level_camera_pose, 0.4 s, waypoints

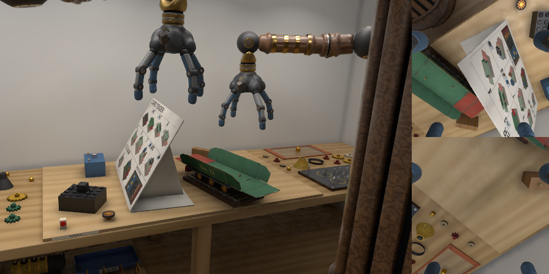R 170 264 1327, 6 100 4, -41 -1 91, 195, tips 0 -107 179, 107 0 179, 0 107 179, -107 0 179. L -91 131 986, 0 100 0, -78 0 -62, 179, tips 0 100 179, 98 0 179, 0 -98 179, -98 0 179. Base. Camera 479, 1 25 97, 100 -5 0
R542566582506600504459499591195t500500500i500500500m500500500r500500500 L477533497500600500422500438179t500500500i500500500m500500500r500500500 B500500500

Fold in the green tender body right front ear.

R537581587511599508440500580195 L477533496500600500422500438159t500495501i491500502m500510502r510500502
